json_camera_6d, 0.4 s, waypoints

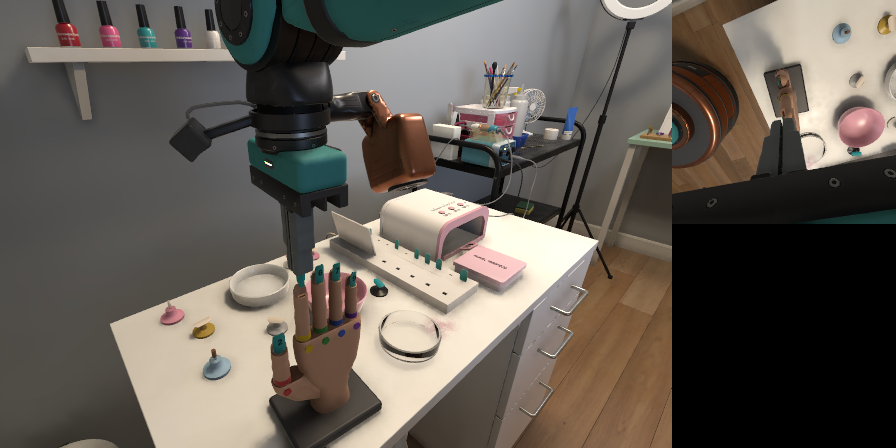R -38 37 365, 2 91 42, -55 -34 76, 1. Camera 435, -1 -91 -42
{"arm": {"position": [-0.038, 0.037, 0.365], "rotation": [-0.834, 0.244, -0.496, -0.552, -0.343, 0.760], "gripper": 0.001}}

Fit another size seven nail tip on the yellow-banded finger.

{"arm": {"position": [-0.037, 0.053, 0.372], "rotation": [-0.834, 0.244, -0.496, -0.552, -0.343, 0.760], "gripper": 0.000}}
